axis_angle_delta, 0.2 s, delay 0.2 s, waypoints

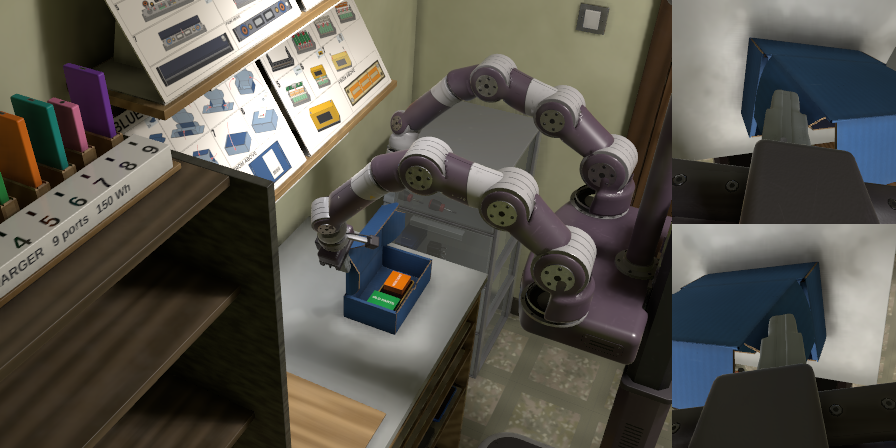R 557 -123 181, 0 38 -92, -2 -92 -38, 0. L 553 136 181, 2 -39 -92, 4 -92 39, 0. Base. Camera -89 1360 1347, 38 -70 -60, -88 -47 -1

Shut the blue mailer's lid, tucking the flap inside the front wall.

right position: -0.1 1.6 0.0; rotation: 0.28 -0.92 -0.28 0.2
left position: 0.0 -1.7 0.0; rotation: -0.93 -0.02 -0.36 0.2
base: 0.0 0.0 -0.1
